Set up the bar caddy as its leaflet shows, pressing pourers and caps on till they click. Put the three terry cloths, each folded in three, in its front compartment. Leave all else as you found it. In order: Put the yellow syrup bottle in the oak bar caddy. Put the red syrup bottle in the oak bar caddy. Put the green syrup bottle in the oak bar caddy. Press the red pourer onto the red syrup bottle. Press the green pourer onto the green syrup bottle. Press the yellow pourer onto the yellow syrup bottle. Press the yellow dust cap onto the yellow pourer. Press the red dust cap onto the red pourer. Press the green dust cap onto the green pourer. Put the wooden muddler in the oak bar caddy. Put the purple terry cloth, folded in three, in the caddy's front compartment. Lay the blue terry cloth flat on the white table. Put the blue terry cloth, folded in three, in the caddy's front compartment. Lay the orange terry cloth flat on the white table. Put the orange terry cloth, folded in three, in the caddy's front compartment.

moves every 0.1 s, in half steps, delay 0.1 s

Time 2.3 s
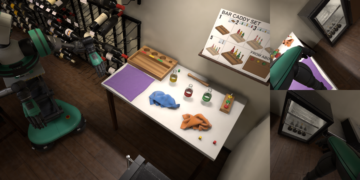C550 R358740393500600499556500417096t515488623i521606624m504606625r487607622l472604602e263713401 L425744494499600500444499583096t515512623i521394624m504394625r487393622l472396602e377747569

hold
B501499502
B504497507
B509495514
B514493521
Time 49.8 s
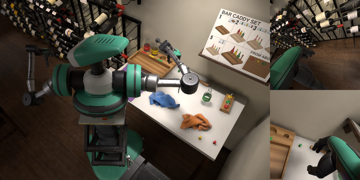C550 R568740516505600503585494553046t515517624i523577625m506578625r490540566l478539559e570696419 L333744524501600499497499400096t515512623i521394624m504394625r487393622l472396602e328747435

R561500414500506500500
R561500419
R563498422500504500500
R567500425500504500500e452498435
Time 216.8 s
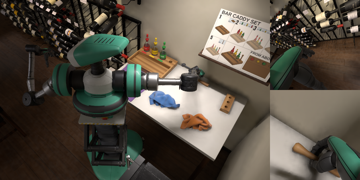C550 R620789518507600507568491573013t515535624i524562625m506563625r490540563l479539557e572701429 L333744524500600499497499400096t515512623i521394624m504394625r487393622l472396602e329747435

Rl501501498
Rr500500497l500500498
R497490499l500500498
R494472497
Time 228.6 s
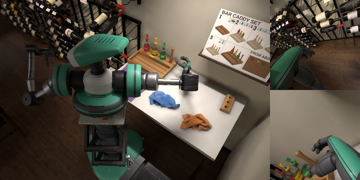C550 R582753534441506581581499559040t515519625i524575626m506574625r490540566l479539560e571697424 L333744524500600499497499400096t515512623i521394624m504394625r487393622l472396602e329747435

R471510513474492480500
R468510512470492473500e495488482
R466510509467490467500e494490476
R470510502465488462500e493490474
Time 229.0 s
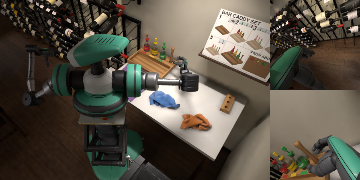C550 R576757537440531574577498563040t515519625i524575626m506574625r490540566l479539560e571695422 L333744524500600499497499400096t515512623i521394624m504394625r487393622l472396602e329747435

R474510493460488458500e492488477
R481506485460490453500
R491500478461492451500
R500496469460494449500e491492473
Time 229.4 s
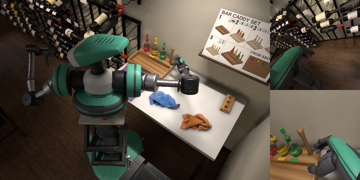C550 R572760534451567556571493570040t515519625i524575626m506574625r490540566l479539560e569693417 L333744524500600499497499400096t515512623i521394624m504394625r487393622l472396602e329747435

R509490461462496448500e490496472
R516484458463496451500e491498473
R523480457465500455500e492498475
R525476458470502459500e492498480
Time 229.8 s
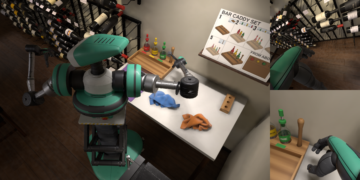C550 R575758525480592533565487575040t515519625i524575626m506574625r490540566l479539560e567692411 L333744524500600499497499400096t515512623i521394624m504394625r487393622l472396602e329747435

R525474458474502464500e492500480
R524474463479504468500e493500483
R518478470484504477500e495500487
R511486478487504484500e497500495
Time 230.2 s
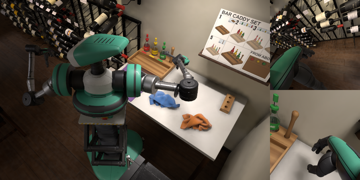C550 R582753517506598518563483576040t515519625i524575626m506574625r490540566l479539560e565691406 L333744524500600499497499400096t515512623i521394624m504394625r487393622l472396602e329747435

R506492490e499500498
R501498497498500496500
hold
R500500500
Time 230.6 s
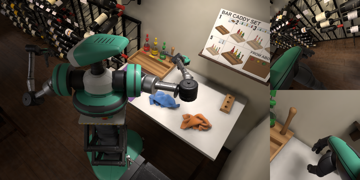C550 R583751514511598514563482576040t515519625i524575626m506574625r490540566l479539560e565691405 L333744524500600499497499400096t515512623i521394624m504394625r487393622l472396602e329747435

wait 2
R499500503 B500500499
R498500505 B500501498
R498500510500498500500 B499501496
R496498513 B499502495
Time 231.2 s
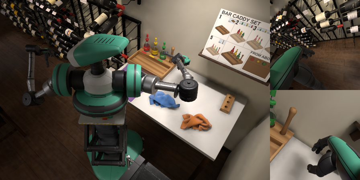C550 R583751514511598514563482576040t515519625i524575626m506574625r490540566l479539560e565692405 L333744524500600499497499400096t515512623i521394624m504394625r487393622l472396602e328747435

R495498516500498500500 B498502493
R494500519500496500500 B498502492
R493500522500496500500 B498503491
R493500526500496500500 B498504489
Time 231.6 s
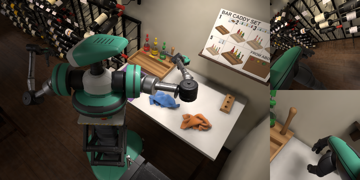C550 R583751514511598513563483576040t515519625i524575626m506574625r490540566l479539560e565692405 L334744526500600499495499400096t515512623i521394624m504394625r487393622l472396602e328747437

R491498530500494500500 B497504488
R490498532500494500500 B497504487
R491500534500494500500 B497504485
R490500537500494500500 B497505484
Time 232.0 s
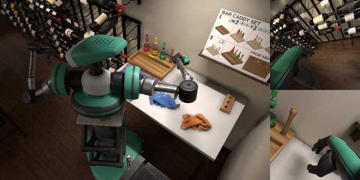C550 R583751515511599513563483576040t515519625i524575626m506574625r490540566l479539560e565694405 L336744528500600499491499400096t515512623i521394624m504394625r487393622l472396602e327747440

R489498540500492500500 B497505483
R486498543500492500500 B496505482
R485498546502492499500 B496506481
R485500546502492499500 B496507480
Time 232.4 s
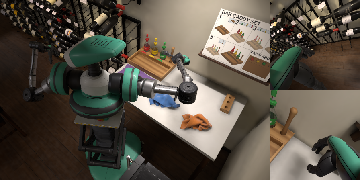C550 R583751515511599513563483576040t515519625i524575626m506574625r490540566l479539560e565697405 L340744532500600499486499401096t515512623i521394624m504394625r487393622l472396602e326747444

R485498549500492500500 B496506479
R485498553500492500500 B495506478
R485500553500490500500 B495507477
R485500553502490499500 B495507477
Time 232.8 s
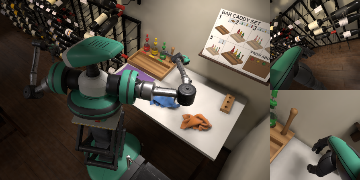C550 R583751515511599513563483576040t515519625i524575626m506574625r490540566l479539560e564701405 L344744537500600499480499402096t515512623i521394624m504394625r487393622l472396602e324747450

R481498555502490499500 B496507477
R482498557500490500500 B495508476
R483500558500490500500 B495508475
R481498559502490499500 B495508475
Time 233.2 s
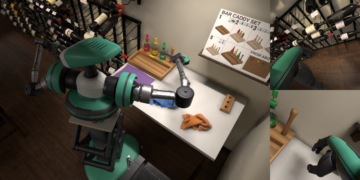C550 R583751515511599513562483576040t515519625i524575626m506574625r490540566l479539560e561705405 L348744542500600499473499404096t515512623i521394624m504394625r487393622l472396602e323747456

R481498559502490499500 B495508475
R481500559500490500500 B495508474
R481498559500490500500 B495507474
R483498558502490499500 B495508475
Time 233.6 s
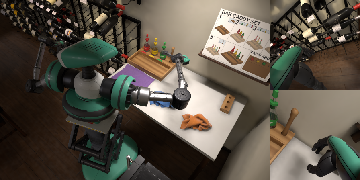C550 R583751515511599513562483576040t515519625i524575626m506574625r490540566l479539560e558710405 L354744546500600499466499406096t515512623i521394624m504394625r487393622l472396602e322747463

R483500558502490499500e501506554 B494508475
R481498559502490499500e500506552 B495508475
R481496559502490499500 B495507475
R483500558500490500500 B495508475
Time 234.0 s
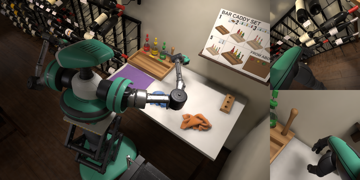C550 R583751515511598513562483576040t515519625i524575626m506574625r490540566l479539560e553712406 L360744551500600499459499409096t515512623i521394624m504394625r487393622l472396602e322747470

R482500557500490500500 B495508475
R481498555500490500500 B495507476
R483498554502490499500 B495507477
R485498553502492499500 B495507478
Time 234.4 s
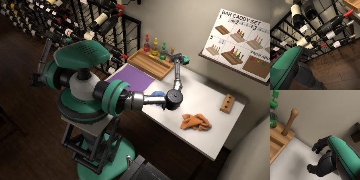C550 R583751516511599513562483576040t515519625i524575626m506574625r490540566l479539560e548714407 L366744555500600499453499412096t515512623i521394624m504394625r487393622l472396602e322747477

R486500550502492499500 B496507478
R485500549500492500500 B496506479
R485500546500492500500 B496506480
R487498545500492500500 B496506481
